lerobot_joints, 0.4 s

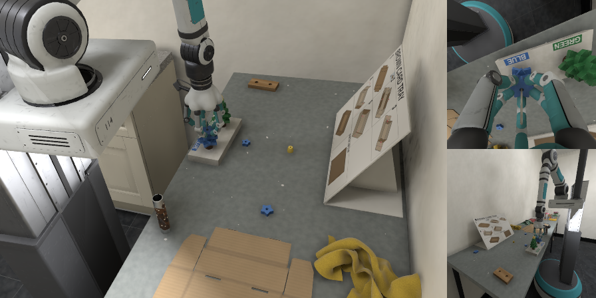R joints -65 48 126 -1 6 56, 217 339 893, 0 0 -100, 99 17 0, 28, tips 0 -22 146, 21 -7 146, 13 18 146, -13 18 146, -21 -6 146. Torso joints 868. Base. Camera 507 -533 1568, -21 74 -64, 97 21 -7
{"j1.pos": -65.1, "j2.pos": 47.7, "j3.pos": 125.8, "j4.pos": -0.6, "j5.pos": 6.5, "j6.pos": 56.1, "grip.pos": 18, "thumb_x.pos": 0.0, "thumb_y.pos": -21.8, "thumb_z.pos": 146.1, "index_x.pos": 21.0, "index_y.pos": -6.5, "index_z.pos": 146.2, "middle_x.pos": 13.3, "middle_y.pos": 17.9, "middle_z.pos": 146.3, "ring_x.pos": -13.1, "ring_y.pos": 18.2, "ring_z.pos": 146.1, "little_x.pos": -20.8, "little_y.pos": -6.3, "little_z.pos": 146.4, "t1.pos": 867.5, "forward.pos": 0.0, "left.pos": 0.0, "turn_left.pos": 0.0}

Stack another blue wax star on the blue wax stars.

{"j1.pos": -65.1, "j2.pos": 47.7, "j3.pos": 125.9, "j4.pos": -0.6, "j5.pos": 6.3, "j6.pos": 56.0, "grip.pos": 23, "thumb_x.pos": 0.0, "thumb_y.pos": -25.9, "thumb_z.pos": 146.4, "index_x.pos": 25.1, "index_y.pos": -7.8, "index_z.pos": 146.4, "middle_x.pos": 16.1, "middle_y.pos": 21.1, "middle_z.pos": 146.4, "ring_x.pos": -15.5, "ring_y.pos": 21.4, "ring_z.pos": 146.2, "little_x.pos": -24.8, "little_y.pos": -7.5, "little_z.pos": 146.5, "t1.pos": 867.5, "forward.pos": 0.0, "left.pos": 0.2, "turn_left.pos": 0.0}
